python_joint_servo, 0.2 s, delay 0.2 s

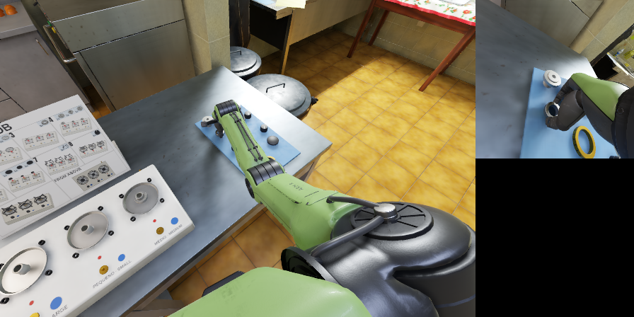R joints 39 6 55 -58 8, 696 -226 24, 0 0 -100, 99 -17 0, 18, tips 15 23 124, 15 68 125, 7 44 71, -10 40 63. Torso joints 807. Base. Head -26 54. Camera 115 -32 672, 52 -25 -81, -44 -90 0
arm.servo_j([0.686, 0.101, 0.957, -1.004, 0.132])
arm.gripper.move(0.018)
arm.move_thumb(0.015, 0.023, 0.124)
arm.move_index(0.015, 0.068, 0.125)
arm.move_middle(0.007, 0.044, 0.071)
arm.move_ring(-0.010, 0.040, 0.063)
torso.move(0.807)
base.move(0.000, 0.000, 0.000)
head.move(-0.451, 0.951)

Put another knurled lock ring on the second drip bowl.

arm.servo_j([0.706, 0.108, 1.151, -1.217, 0.136])
arm.gripper.move(0.003)
arm.move_thumb(0.017, 0.049, 0.116)
arm.move_index(0.019, 0.044, 0.117)
arm.move_middle(0.007, 0.044, 0.067)
arm.move_ring(-0.010, 0.041, 0.058)
head.move(-0.450, 0.951)
